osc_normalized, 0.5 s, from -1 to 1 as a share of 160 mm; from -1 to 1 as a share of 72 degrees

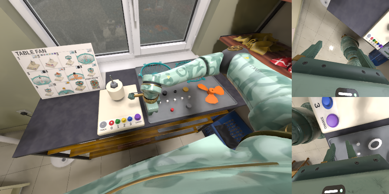R 375 -119 78, 1 1 -100, 100 -10 1, 33. L 305 417 386, 0 -1 -100, 28 -96 1, 110. Base. Head -18 55. Camera 145 -23 558, 55 -18 -82, -32 -95 0

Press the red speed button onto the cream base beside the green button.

[-0.043, -0.687, -0.072, 0.000, 0.000, 0.000, 0.40, 0.000, 0.000, 0.000, 0.000, 0.000, 0.000, -1.00, 0.000, 0.000, 0.000, 0.000, 0.000]
